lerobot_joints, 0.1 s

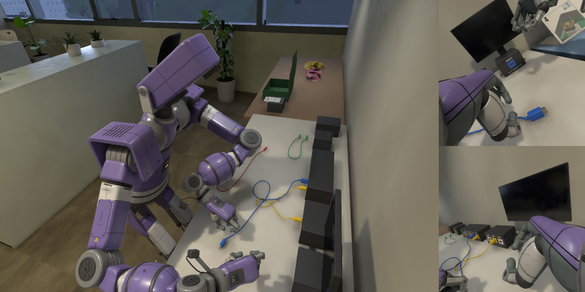R joints 28 51 4 100 111 -63 -7, 460 -242 140, -10 79 -60, 94 28 21, 9, tips 17 30 107, 18 64 108, 6 44 74, -10 40 67. L joints 92 1 -110 119 13 -106 114, 355 -122 42, 25 -8 -97, -96 9 -26, 9, tips 17 -30 106, 18 -64 108, 6 -44 74, -10 -40 66. Torso joints 446. Base. Camera 574 -650 817, -33 75 -57, 93 36 -6
{"right_j1.pos": 27.8, "right_j2.pos": 51.0, "right_j3.pos": 3.9, "right_j4.pos": 99.6, "right_j5.pos": 110.6, "right_j6.pos": -62.5, "right_j7.pos": -7.4, "right_grip.pos": 9, "right_thumb_x.pos": 17.1, "right_thumb_y.pos": 29.7, "right_thumb_z.pos": 106.6, "right_index_x.pos": 17.6, "right_index_y.pos": 63.8, "right_index_z.pos": 108.0, "right_middle_x.pos": 6.3, "right_middle_y.pos": 43.7, "right_middle_z.pos": 74.1, "right_ring_x.pos": -10.2, "right_ring_y.pos": 40.2, "right_ring_z.pos": 66.5, "left_j1.pos": 91.9, "left_j2.pos": 0.9, "left_j3.pos": -109.7, "left_j4.pos": 119.4, "left_j5.pos": 12.8, "left_j6.pos": -106.0, "left_j7.pos": 114.1, "left_grip.pos": 9, "left_thumb_x.pos": 17.5, "left_thumb_y.pos": -30.0, "left_thumb_z.pos": 106.4, "left_index_x.pos": 17.9, "left_index_y.pos": -64.2, "left_index_z.pos": 107.5, "left_middle_x.pos": 6.5, "left_middle_y.pos": -43.5, "left_middle_z.pos": 74.0, "left_ring_x.pos": -10.1, "left_ring_y.pos": -40.1, "left_ring_z.pos": 65.8, "t1.pos": 445.7, "forward.pos": 0.0, "left.pos": 0.0, "turn_left.pos": 0.0}

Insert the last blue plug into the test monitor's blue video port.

{"right_j1.pos": 27.8, "right_j2.pos": 51.0, "right_j3.pos": 3.9, "right_j4.pos": 99.6, "right_j5.pos": 110.7, "right_j6.pos": -62.6, "right_j7.pos": -7.4, "right_grip.pos": 9, "right_thumb_x.pos": 17.2, "right_thumb_y.pos": 29.7, "right_thumb_z.pos": 106.6, "right_index_x.pos": 17.5, "right_index_y.pos": 63.5, "right_index_z.pos": 107.9, "right_middle_x.pos": 6.2, "right_middle_y.pos": 43.7, "right_middle_z.pos": 74.3, "right_ring_x.pos": -10.2, "right_ring_y.pos": 40.2, "right_ring_z.pos": 66.7, "left_j1.pos": 90.5, "left_j2.pos": 0.0, "left_j3.pos": -110.8, "left_j4.pos": 117.0, "left_j5.pos": 11.5, "left_j6.pos": -104.9, "left_j7.pos": 114.4, "left_grip.pos": 10, "left_thumb_x.pos": 17.5, "left_thumb_y.pos": -30.1, "left_thumb_z.pos": 106.3, "left_index_x.pos": 17.5, "left_index_y.pos": -64.5, "left_index_z.pos": 107.4, "left_middle_x.pos": 6.4, "left_middle_y.pos": -43.6, "left_middle_z.pos": 73.9, "left_ring_x.pos": -10.2, "left_ring_y.pos": -40.1, "left_ring_z.pos": 65.9, "t1.pos": 445.7, "forward.pos": 0.1, "left.pos": 0.0, "turn_left.pos": 0.0}
